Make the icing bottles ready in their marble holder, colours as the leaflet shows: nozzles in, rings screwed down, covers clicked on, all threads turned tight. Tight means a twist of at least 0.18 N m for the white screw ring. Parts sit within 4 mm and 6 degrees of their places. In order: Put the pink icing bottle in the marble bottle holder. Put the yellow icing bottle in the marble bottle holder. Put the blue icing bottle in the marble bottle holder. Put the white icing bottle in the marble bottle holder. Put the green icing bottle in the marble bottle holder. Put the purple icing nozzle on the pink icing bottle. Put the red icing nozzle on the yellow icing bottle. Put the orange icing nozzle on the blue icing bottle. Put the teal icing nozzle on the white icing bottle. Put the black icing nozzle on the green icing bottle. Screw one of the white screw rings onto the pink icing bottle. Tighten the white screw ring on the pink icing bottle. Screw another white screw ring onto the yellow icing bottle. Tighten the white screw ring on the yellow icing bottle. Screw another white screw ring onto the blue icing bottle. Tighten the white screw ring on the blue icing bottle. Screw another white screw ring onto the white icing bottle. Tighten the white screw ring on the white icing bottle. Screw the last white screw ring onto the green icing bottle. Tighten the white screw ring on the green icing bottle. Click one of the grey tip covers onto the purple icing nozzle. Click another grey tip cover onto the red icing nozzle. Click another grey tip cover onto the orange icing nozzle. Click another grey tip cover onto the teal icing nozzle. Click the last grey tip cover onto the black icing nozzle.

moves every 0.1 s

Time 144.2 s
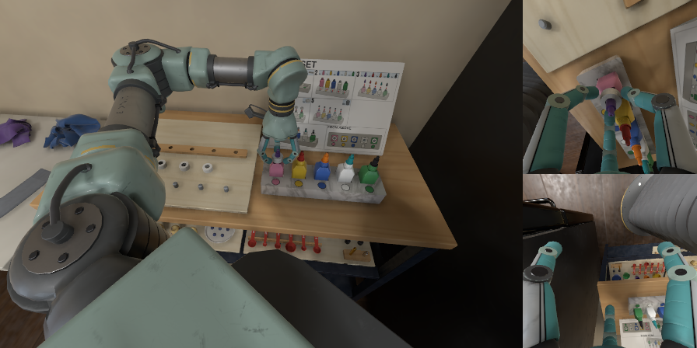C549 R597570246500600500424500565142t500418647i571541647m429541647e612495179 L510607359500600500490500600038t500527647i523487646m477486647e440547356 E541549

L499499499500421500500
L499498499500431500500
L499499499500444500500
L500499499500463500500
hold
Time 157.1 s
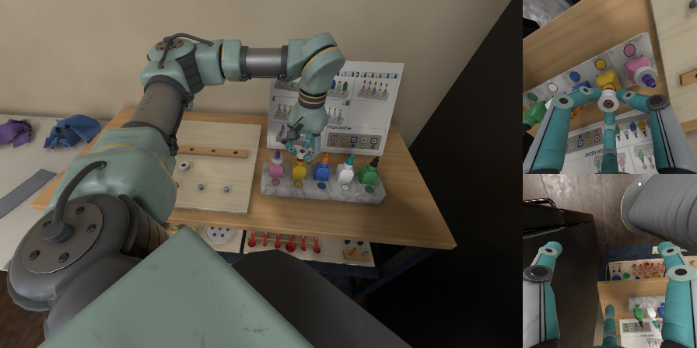C549 R597570246500600500424500565142t500418647i571541647m429541647e612496179 L526602357499600500400499502028t500519646i519489646m479488646e456546359 E541549

L499514499
L499511499
L499510499500501499500
L499507499500507499500
L500505500500515499500
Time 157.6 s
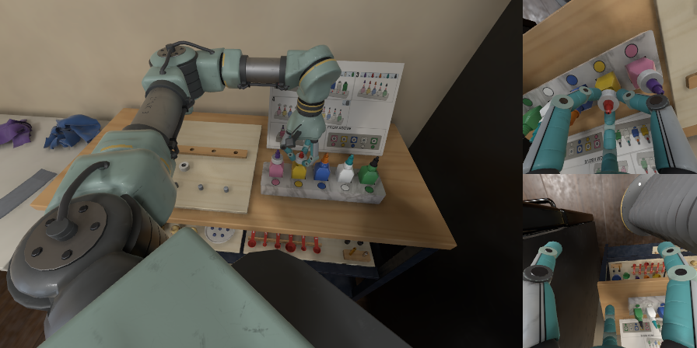C549 R597570246500600500424500565142t500418647i571541647m429541647e612496179 L526606358500600500400500505028t500519646i519489646m479488646e456549359 E541549

L499502500500528500500
L499501500500541500500
L499501501501554500500
L500501501500564500500
L500501501500571500500
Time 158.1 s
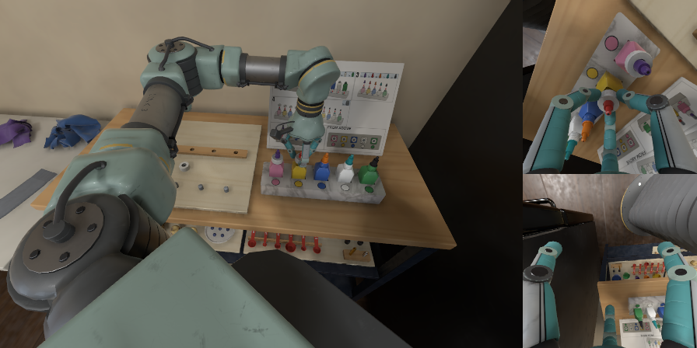C549 R597570246500600500424500565142t500418647i571541647m429541647e612496179 L526607358500600500419500558028t500519646i518488646m479489646e455547359 E541549

L500501501500574500500e505485499
L501501501500575500500t500490496i486510493m516506493
L501501500501575500500
L501501500501575500500
L501501500501576500500
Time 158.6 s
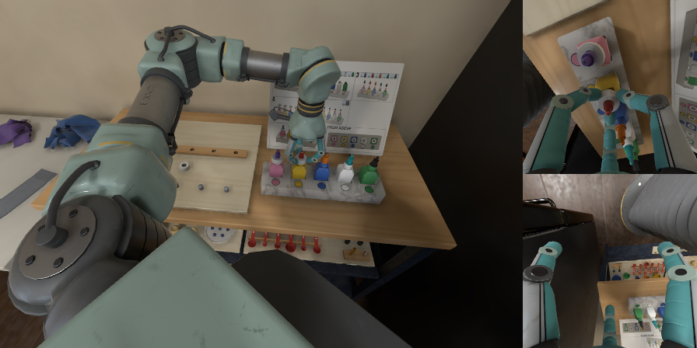C549 R597570246500600500424500565142t500418647i571541647m429541647e612496179 L527607358500600500500500600028t500520646i519489646m479488646e456542358 E541549

L501501500500576500500
L501501499500576500500
L501501499500576500500
L501501499500576500500
L501501498500576500500
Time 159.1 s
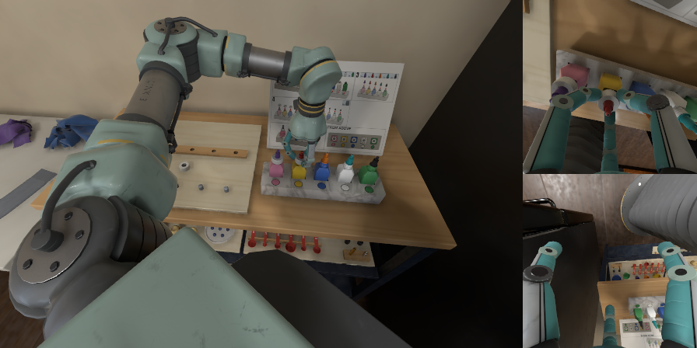C549 R597570246500600500424500565142t500418647i571541647m429541647e612496179 L527607358500600500582500557028t500520646i519489646m479488646e457538358 E541549

L501501498500576500500
L500501498500575500500
L500501498501575500500
L499501498501575500500
L499501497500576500500
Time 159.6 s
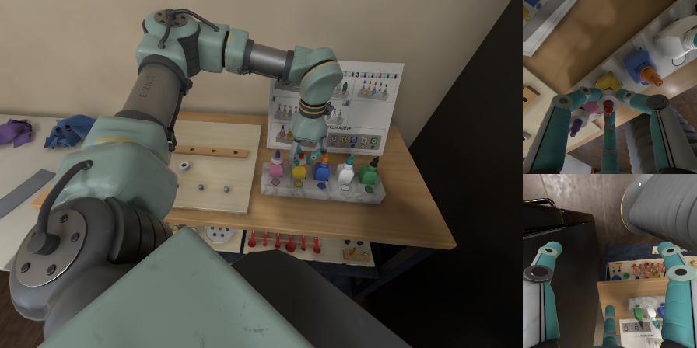C549 R597570246500600500424500565142t500418647i571541647m429541647e612496179 L528607358500600500594500466028t500520646i519489646m479488646e458535357 E541549

L499501497500576500500m516505493
L499501498500576500500
L498501498500576500500
L498501498500576500500
L498501498500576500500
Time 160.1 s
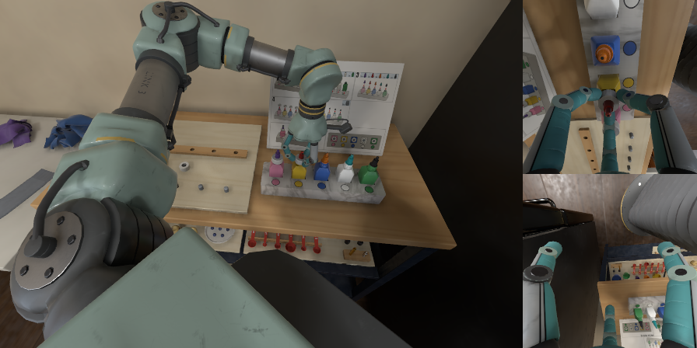C549 R597570246500600500424500565142t500418647i571541647m429541647e612496179 L527607357500600500526500403028t500519646i519489646m480487646e458532357 E541549

L498501499500576500500e504491498
L498501499500576501500
L498501499500572501500
L498500499500554500500
L498500499500534500500
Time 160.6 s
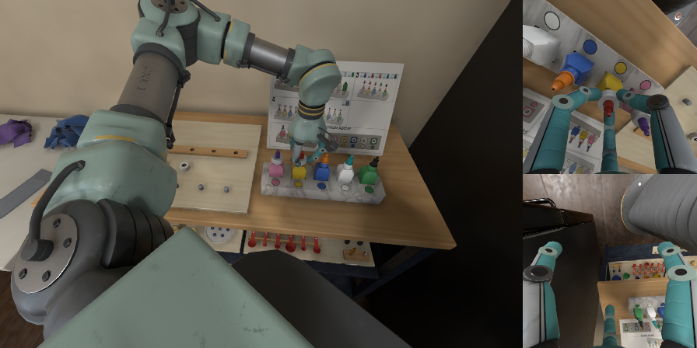C549 R597571246500600500424500565142t500418647i571541647m429541647e612496179 L527608357500600500442500418028t500519646i519489646m480487646e459529356 E541549

hold
hold
hold
hold
L499500500500498500500t500493497i488506495m512505495
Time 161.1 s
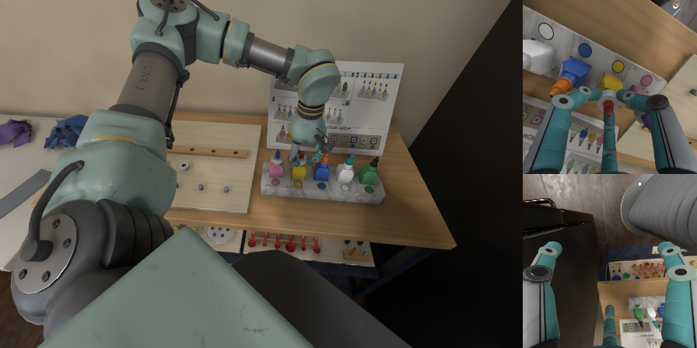C549 R597571246500600500424500565142t500418647i571541647m429541647e612496179 L527608357500600500435500424028t500519646i519489646m480487646e459529356 E541549

L499500501500496500500t500498499i496502499m504502499
L500500501500491500500t500501500i501500500m499500500
L500500502500485500500t500502500i502499500m498499500
L500500501500473500500t500503500i502498500m497498500
L500500501500460500500i502498500
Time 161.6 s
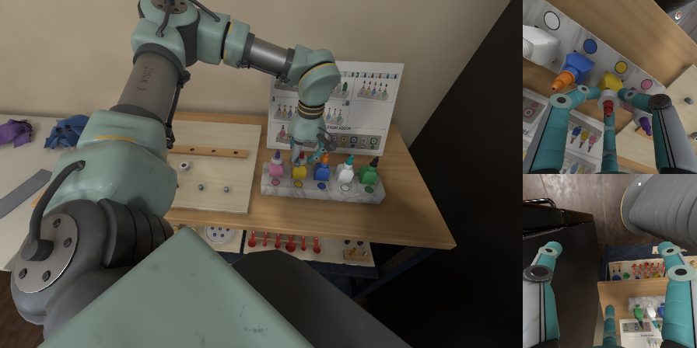C549 R597571246500600500424500565142t500418647i571541647m429541647e612496179 L527608358500600500449500414034t500523646i522488647m477486646e459529356 E541549

L499499500500445500500t500502500m499499500
L499499499500434500500t500503500m501501500
L499499499500426500500t500503500
L499499499500423500500m500501500
L499498499500421500500
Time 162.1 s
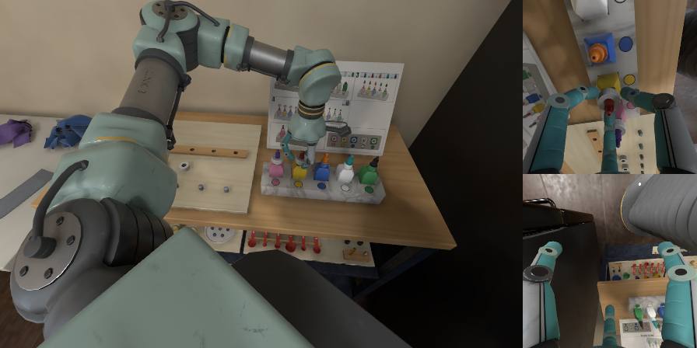C549 R597571246500600500424500565142t500418647i571541647m429541647e612496179 L527608358500600500532500405037t500526646i523487647m477486646e458532357 E541549

L499499499500421500500t500501500
L499498499500420500500
L499499499500421500500e501506501
L499499499500420500500
L500498499501421500500
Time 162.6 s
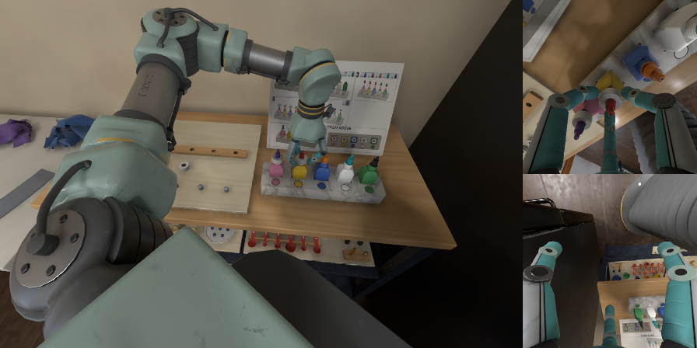C549 R597570246500600500424500565142t500418647i571541647m429541647e612496179 L527608358500600500597500477038t500527646i523487647m477486646e458534357 E541549

L500498499501420500500
L499498499501421500500
L499499499500420500500
L499499499500421500500
L499499499500420500500
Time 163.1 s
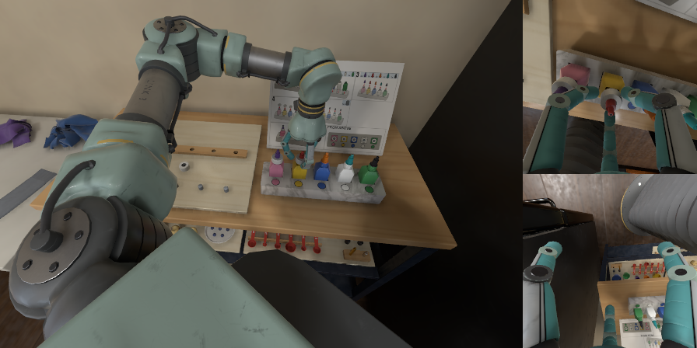C549 R597570246500600500424500565142t500418647i571541647m429541647e611496179 L527607358500600500578500563038t500527646i523487647m477486646e457538358 E541549

L499499499500420500500
L499498499500420500500
L499498499500422500500
L500498499500432500500
L499499499500444500500
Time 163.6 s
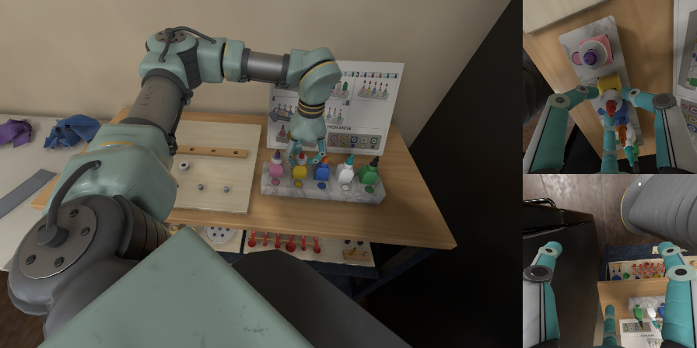C549 R597570246500600500424500565142t500418647i571541647m429541647e612496179 L527607358500600500481500598038t500527646i523487647m477486646e456542358 E541549

L500499500501463500500
hold
hold
L499499499
hold
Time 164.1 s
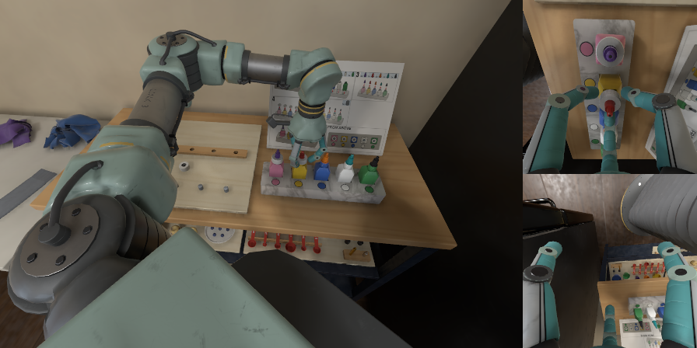C549 R597570246500600500424500565142t500418647i571541647m429541647e611496179 L527607358500600500458500591038t500527646i523487647m477486646e456544358 E541549

hold
L500499499500501500500t500496500i496502500m502502501
L501499499499503500500i495503500m503502501
L501499499499507500500t500496500
L500499499500511500500t500496500i495503500m505503500
L500498499500520500500t500498500i497502499m503502499
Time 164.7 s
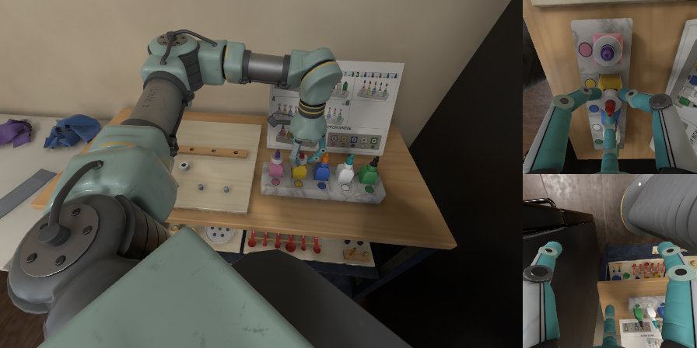C549 R597570246500600500424500565142t500418647i571541647m429541647e612496179 L527607358500600500464500593030t500523647i519489647m479488648e457544358 E541549

L499499499500530500500t500494498i492505496m509505496
L500499499500545500500t500489495i487508492m514507492
L500499499500558499500t500488494i485509492m516508492
L500498499500568499500i486509493e503488499
L499498499500573500500t500493497i491507496m511504496
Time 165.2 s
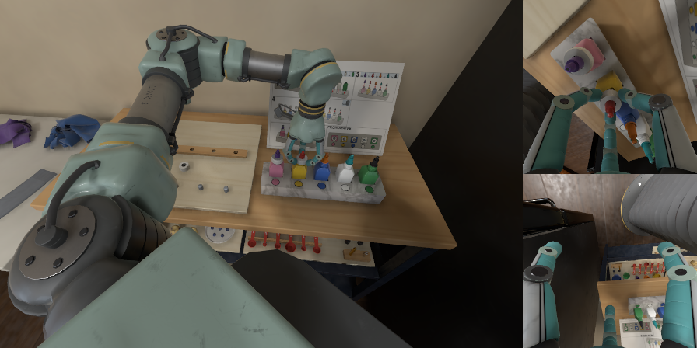C549 R597570246500600500424500565142t500418647i571541647m429541647e612496179 L527608358500600500517500599027t500522646i518489646m480489646e457541358 E541549

L499498499500575500500t500492497i491507495m512505495
L500499499500576500500t500491496i489508494m513506494
L500499499500576500500t500490496i488509493m515507493
L500499499500576499500t500489496i487510493
L499498499500576499500
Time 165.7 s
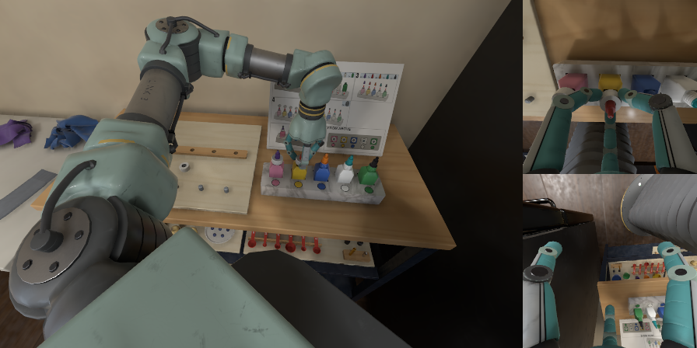C549 R597571246500600500424500565142t500418647i571541647m429541647e612496179 L527609358500600500594500533028t500522646i518489646m480489646e458538358 E541549

L499498499500576499500
L499498499500576500500
L499499499500576500500
L499498499500576500500
L499499499500576500500
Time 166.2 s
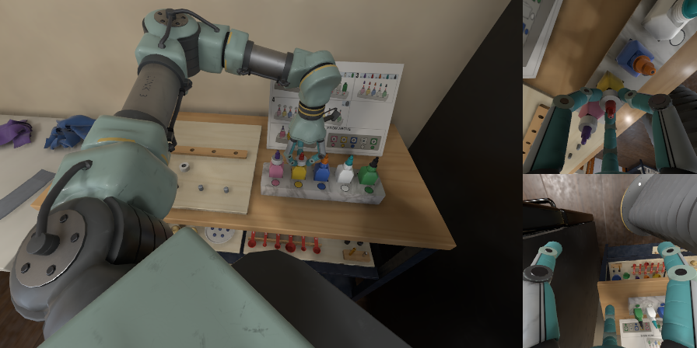C549 R597571246500600500424500565142t500418647i571541647m429541647e612496179 L527609358500600500581500441028t500522646i518489646m480489646e458535357 E541549

L499498499500576500500
L499498499500576500500
L500498499500576500500
L499499499500575500500
L499499499500575500500
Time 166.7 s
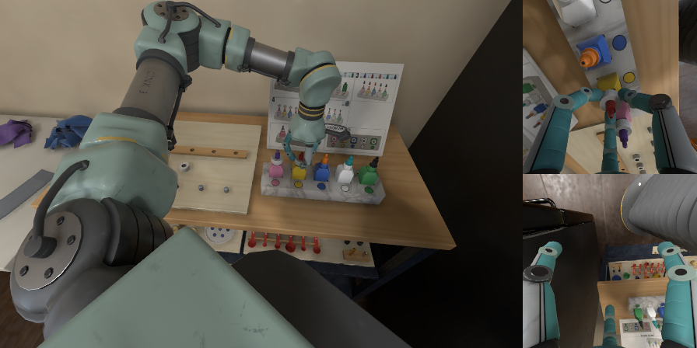C549 R597571246500600500424500565142t500418647i571541647m429541647e612496179 L527609358500600500498500400028t500522646i518489646m480489646e459532357 E541549

L499499499500574500500
L499498499500566500500
L499498499500555500500t500489495i488510493m516506493
L499498499500536500500
L499498499500521500500
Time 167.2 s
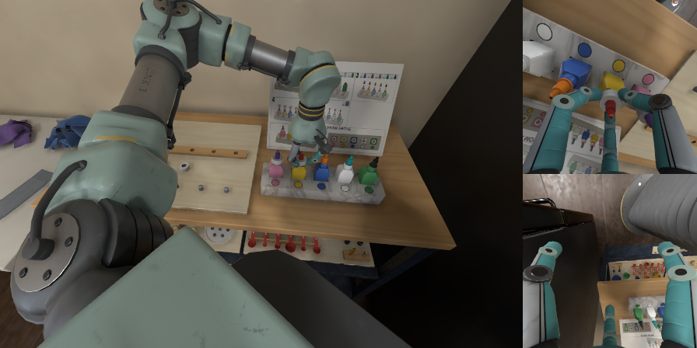C549 R597571246500600500424500565142t500418647i571541647m429541647e612496179 L527609358500600500431500428028t500522646i518490646m481489646e459530356 E541549

hold
hold
hold
hold
L499498500500498500500t500492496i490508495m511506495
L499498500500496500500t500497499i497503499m504502499
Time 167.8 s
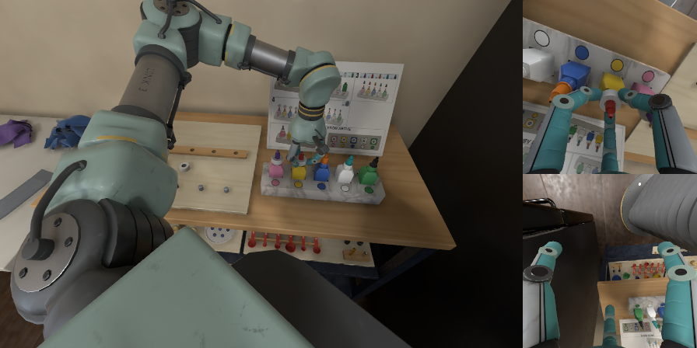C549 R597571246500600500424500565142t500418647i571541647m429541647e612496179 L527609358500600500427500431028t500522646i518490646m481489646e459530356 E541549

L499498500500491500500t500501500i501500500m499500500e503498499
L499498499500485500500t500502500i502499500m498499500
L500498499500473500500t500503500i502498500m498498500
L500499499500460500500
L500499499500445500500t500501500m499499500
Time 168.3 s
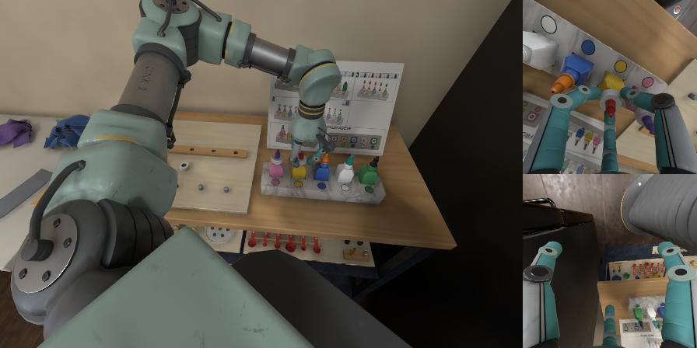C549 R597571246500600500424500565142t500418647i571541647m429541647e612496179 L527608358500600500440500420034t500525646i521489646m478487647e459529356 E541549

L499499499500434500500
L499499499500426500500i501499500
L499499499501422500500i502499500m499500500
L499499499501421500500
L499499499500420500500t500501500
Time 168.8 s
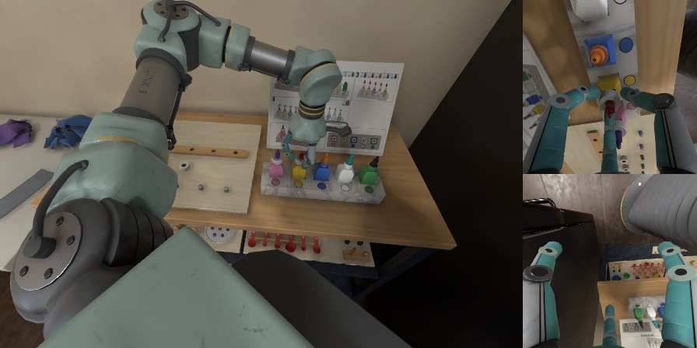C549 R597570246500600500424500565142t500418647i571541647m429541647e612496179 L527608358500600500531500405036t500526646i523487647m477486647e459532357 E541549

L499498499500420500500
L499498499500420500500
L499498499500420500500
L499499499500420500500e500506501
L499499499501420500500
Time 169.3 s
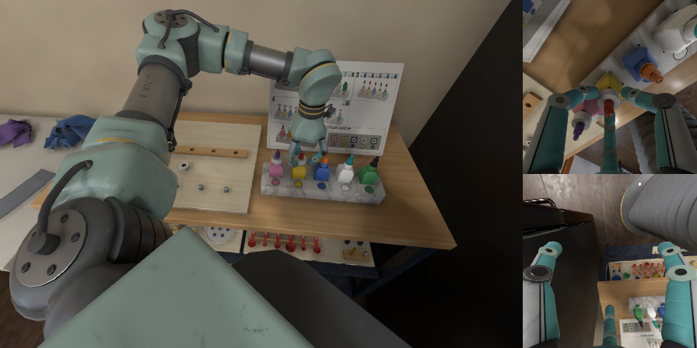C549 R597571246500600500424500565142t500418647i571541647m429541647e612496179 L527608358500600500595500467037t500527646i523487647m477486647e458535357 E541549

L499499499501420500500
L499498499501420500500
L499498499500420500500
L499499500500420500500
L499499499500420500500
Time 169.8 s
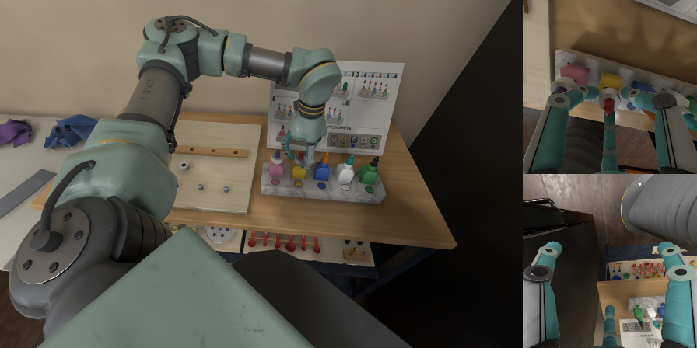C549 R597570246500600500424500565142t500418647i571541647m429541647e611496179 L527608358500600500570500571038t500527646i523487647m477486647e457538358 E541549

L500499499500420500500
L500499499500420500500
L500498499500420500500
L499499499500422500500
L499499499500431500500
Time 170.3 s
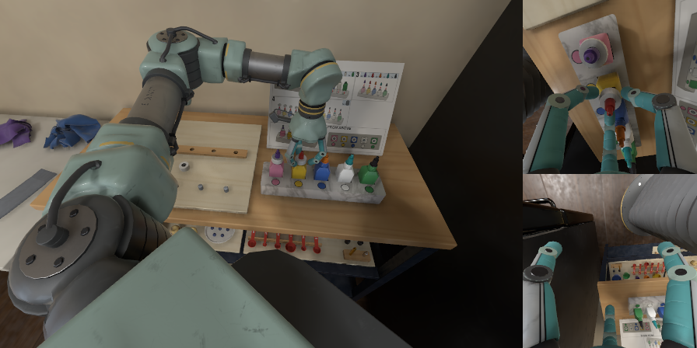C549 R597570246500600500424500565142t500418647i571541647m429541647e611496179 L527608358500600500476500597038t500527646i523487647m477486647e457543358 E541549

L499499499500444500500
L499498499500463500500
L499498499500479500500
hold
hold
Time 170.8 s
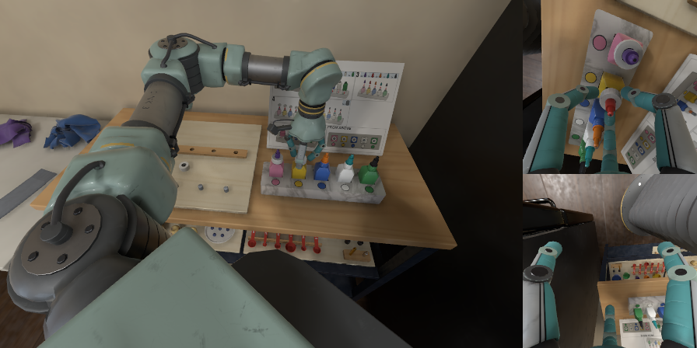C549 R597570246500600500424500565142t500418647i571541647m429541647e612496179 L527608358500600500432500573038t500527646i523487647m477486647e457545359 E541549

hold
hold
L499499500500502500500t500496500i496502500m504503500
L499499500500504500500m505503500
L499499500500507500500t500496500i496502500
L499499499500511500500t500496500i495503500m505503500
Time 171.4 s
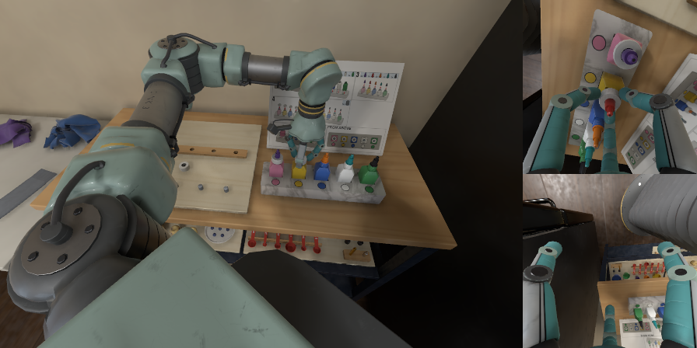C549 R597570246500600500424500565142t500418647i571541647m429541647e612496179 L527608358500600500433500575031t500524647i520488647m480489647e457545358 E541549

L499499499500519500500t500499500i497502499m503502499
L499499499500530500500t500494498i492505496m509505496
L499499499500546500500t500490495i487508493m515508492
L499499499500560500500t500488495i485510492m517508491
L499499500500571500500i486509493
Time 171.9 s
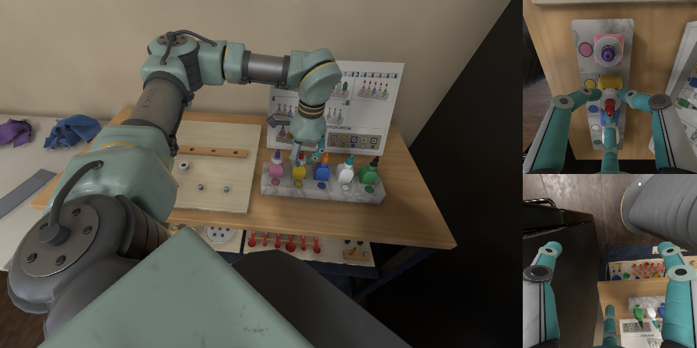C549 R597570246500600500424500565142t500418647i571541647m429541647e611496179 L527608358500600500469500595027t500522646i518489646m481490647e457543358 E541549

L499499500500576499500
L499499499500578500500e503485498
L499499499500578499500
L499499499500579500500
L499499499500579500500
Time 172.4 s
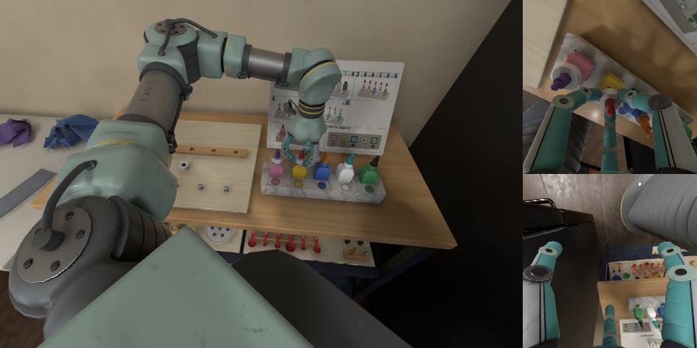C549 R597570246500600500424500565142t500418647i571541647m429541647e611495179 L527608358500600500561500579027t500522646i519489646m482490646e457538358 E541549

L499499500500579500500
L499499500500579500500
L499499500500579499500i487510492
L499499499500579499500
L499499499500579499500
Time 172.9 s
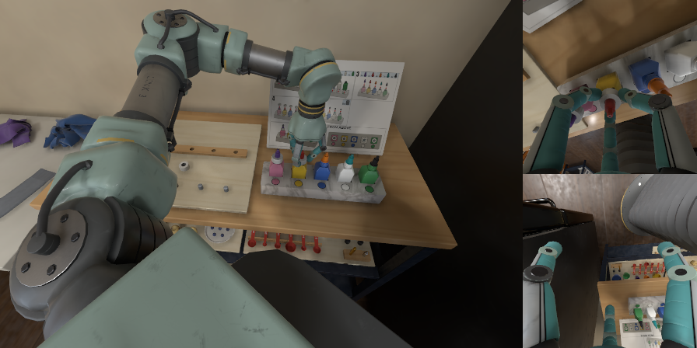C549 R597570246500600500424500565142t500418647i571541647m429541647e611495179 L527608358500600500600500490027t500522646i519489646m482490646e457535357 E541549

L499499499500577500500
L500498499500571500500
L500498499500563500500
L500498500500557500500
L499498500500553500500
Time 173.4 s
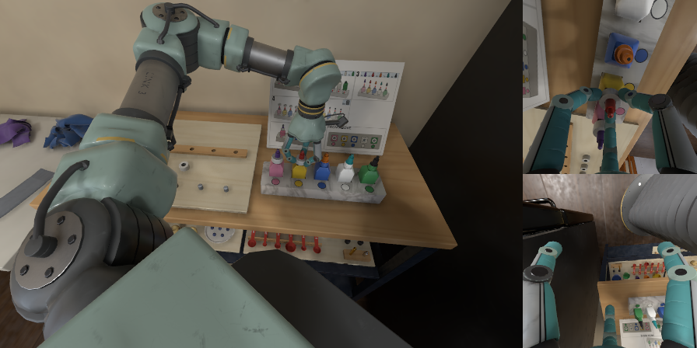C549 R597570246500600500424500565142t500418647i571541647m429541647e611495179 L527608358500600500555500416027t500522646i519489646m482490646e458532357 E541549

L499498499500552500500t500489495i487509493m516506492
L499498499500552500500
L499498499500552500500i489511494m517504492e504493499
L499498499500550500500i491514494m519502492
L499498500500542499500
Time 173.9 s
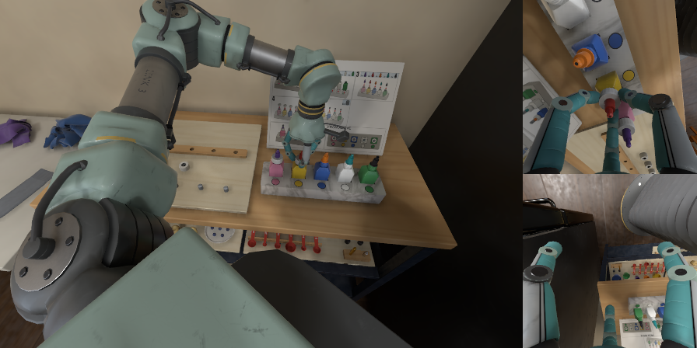C549 R597570246500600500424500565142t500418647i571541647m429541647e611495179 L527608358499600500492500400027t500522646i516484646m480496646e459531356 E541549

L500498499500532499500i493519493m518496494
L501498499500525499500i494522493m518494494
L500499499500494500500m518492494
hold
Lm514498495
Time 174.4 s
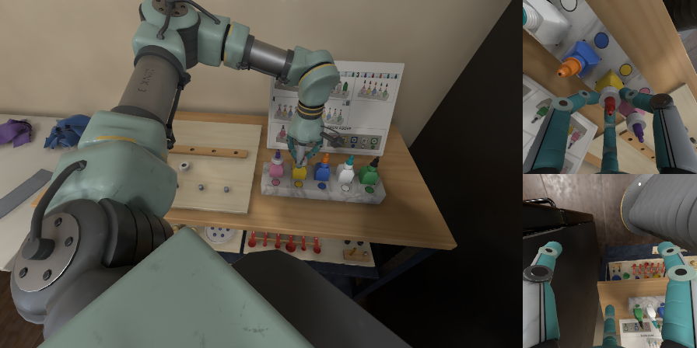C549 R597570246500600500424500565142t500418647i571541647m429541647e612496179 L527609358500600499473499404026t500524646i515484646m485490645e459530356 E541549

hold
Lm511502496
Lt500492497i493509496m506502498
L500498498t500499500i499502500m501501500
L500498498501500500500t500501500i501499500m499500500
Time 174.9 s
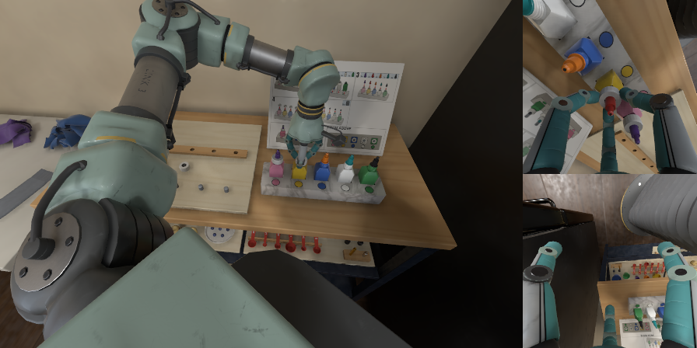C549 R597570246500600500424500565142t500418647i571541647m429541647e612496179 L527609358500600499479499402027t500524646i516484646m485489646e459530356 E541549

L500497498t500503500i503499500m498499500
L499492498501496500500t500503500i504499500m497498500
L499478498500486500500t500506500i507498500m492495500
L492464498500471500500t500510500i512497500m485492500
L477456497500452500500t500508500i511498500m486494500
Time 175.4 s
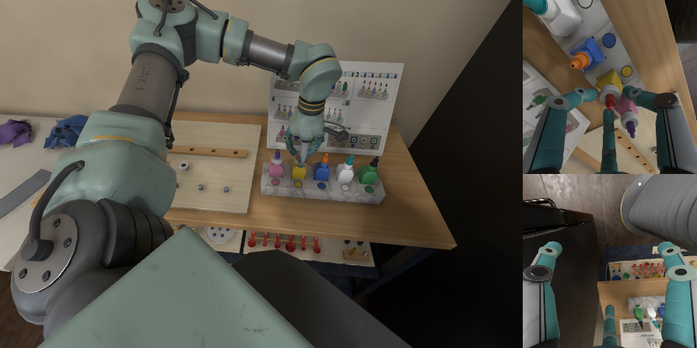C549 R597571246500600500424500565142t500418647i571541647m429541647e611496179 L526604358500600500489500401043t500531647i523482646m477485646e458528356 E541549

L460459496500438500500m491497501
L443473495500429500500i504501500
L433488495500425500500
L427502496500423500500
L426510498500423500500
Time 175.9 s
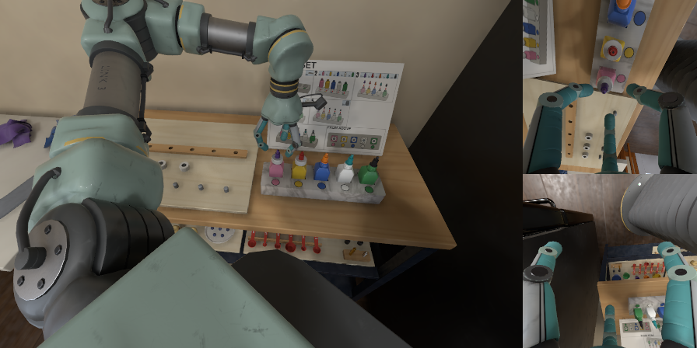C549 R597570246500600500424500565142t500418647i571541647m429541647e612496179 L508595357500600500568500426056t500536647i531482646m468482647e438528353 E541549

L426514499500423501500
L427516501500423501500
L427517503500423501500
L428517506500422500500
L428517508500423500500
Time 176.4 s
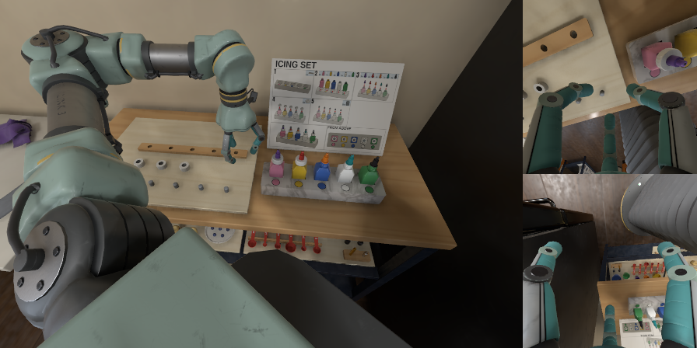C549 R597570246500600500424500565142t500418647i571541647m429541647e612496179 L483600358500600500600500506056t500536647i531482646m468482647e412541344 E541549

L428517511500423500500
L428517513500423501500
L429518516500423501500
L430519518500423501500e465533462
L433523518500423501500e471533465
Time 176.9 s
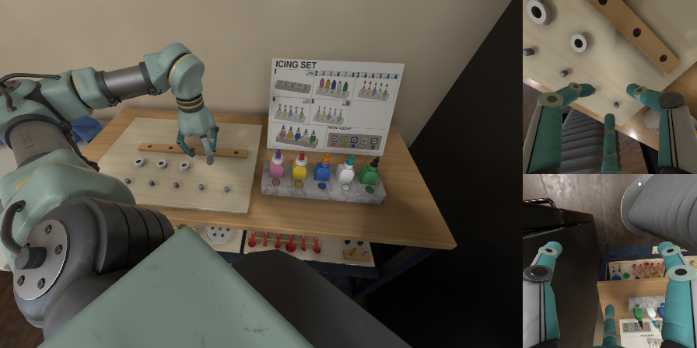C549 R597570246500600500424500565142t500418647i571541647m429541647e612496179 L455608364500600500540500592056t500536647i531482646m468482647e393554329 E541549

L437528518501423501500e477531469
L446532515500427501500e483527474
L460534511500437501500e488516481
L475530507500452501500e493507489
L488520503501470501500e497500496
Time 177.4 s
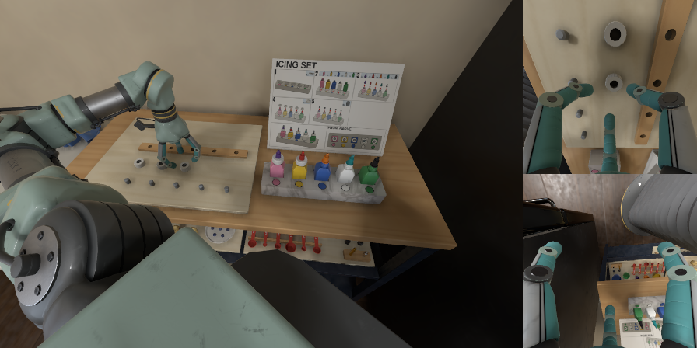C549 R597571246500600500424500565142t500418647i571541647m429541647e613496179 L436620370500600499454501589056t500536647i531482646m468482647e386564320 E541549

hold
hold
hold
hold
hold
L500504501t500495500i496502500m505503500
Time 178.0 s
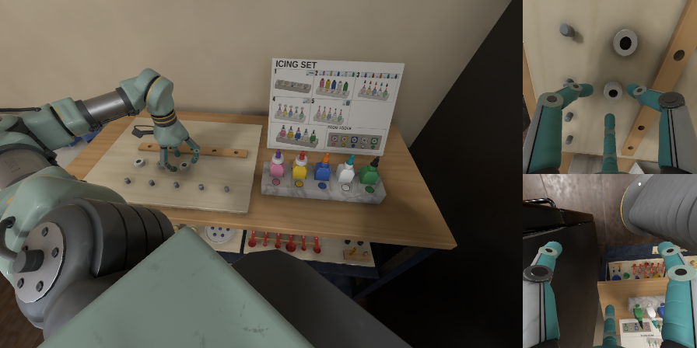C549 R597570246500600500424500565142t500418647i571541647m429541647e612496179 L434622370499600500443500582056t500536647i531482646m468482647e386563319 E541549

L500509504
L500515504t500495500i496502500e503495505
L500517503t500495500i496502500m505503500e502491505
L500515500t500495500i496502500m505503500e502492504
L500511499t500495500i496502500m505503500e501492503
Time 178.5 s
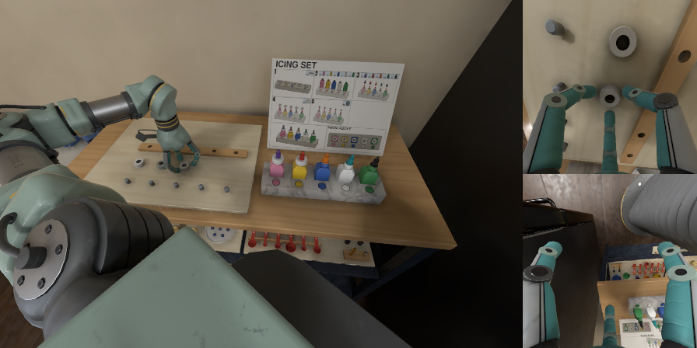C549 R597570246500600500424500565142t500418647i571541647m429541647e612496179 L434627371499600500443500582042t500528647i526485646m475485647e386561320 E541549

Lt500495500i496502500m505503500
L500502499t500495500i496503500m505503500
Lt500495500m505503500
Lt500495500i496503500m505503500
Lt500499500i499501500m501501500
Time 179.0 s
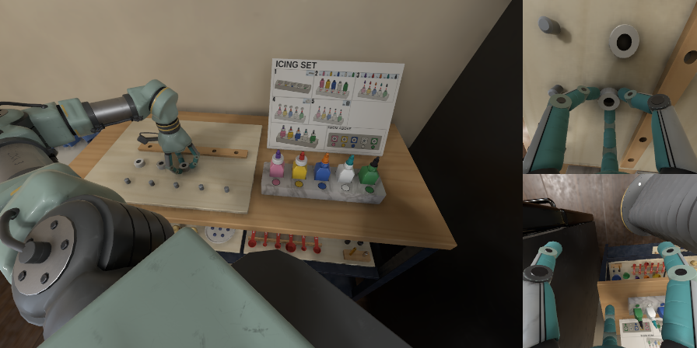C549 R597570246500600500424500565142t500418647i571541647m429541647e612496179 L434629372499600500443500582030t500522647i522488647m481489647e386560321 E541549

L501497498t500496498i494503498m506504497
L508486497500498500500t500491496i489506495m512507494
L518472496500495500500t500487494i485509492m516510491
L535464494500491500500m515509492
L551462492500488500500i486508493
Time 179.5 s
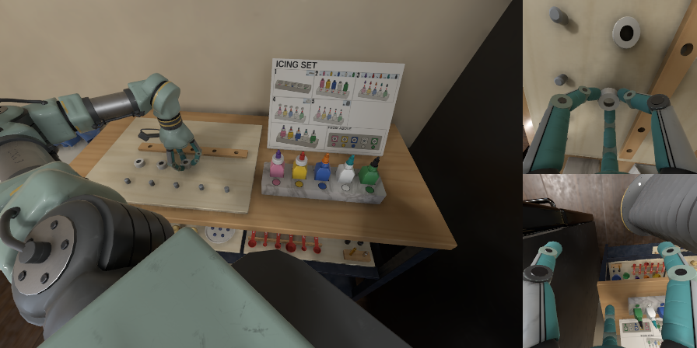C549 R597570246500600500424500565142t500418647i571541647m429541647e612496179 L438624371500600500440500580027t500521646i520489646m482490646e388559322 E541549

L563465490500485500500
L569468490500484500500
L571469489500484500500
L571470489500484499500
L571471488500484499500e551467539
